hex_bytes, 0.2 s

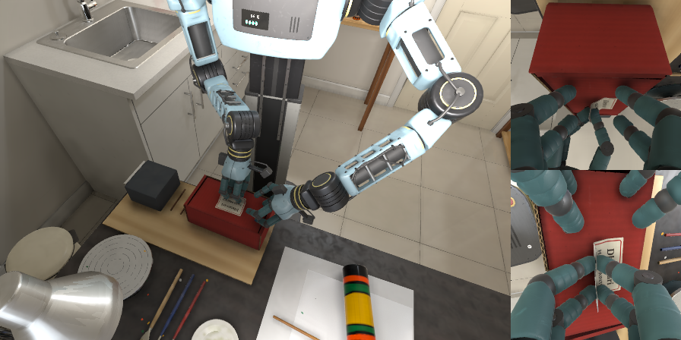R -35 661 461, -11 96 -25, -36 -27 -89, 0, tips 18 -6 129, 19 5 131, -19 6 131, -19 -5 131. L 35 658 424, -66 71 26, -37 0 -93, 39, tips 18 27 131, 19 -28 131, -19 -28 131, -19 28 131. Base. Camera 785, 3 76 64, 100 -4 0

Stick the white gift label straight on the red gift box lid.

7FE7FC813943800800FFF80080080080080080080080080080080080081280080D800800800A50800800800800800800800800800800800800800800800
